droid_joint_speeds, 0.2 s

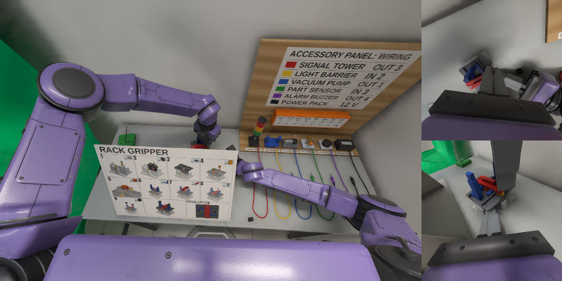R joints 33 44 103 107 -161 -14 -147, 453 15 871, 47 77 -42, 85 -52 0, 0. L joints 107 8 49 86 97 64 16, 499 24 925, 0 0 -100, -51 -86 0, 6. Torso joints 836. Base. Head 1 58. Camera 119 2 1538, 54 1 -84, 3 -100 0

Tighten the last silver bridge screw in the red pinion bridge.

[0.00, 0.00, 0.00, 0.00, 0.00, 0.00, 0.00, 1.00, -0.05, 0.02, 0.08, 0.03, -0.12, 0.06, -1.91, 0.99, 0.000, 0.000, 0.000, 0.00, 0.00, 0.00]
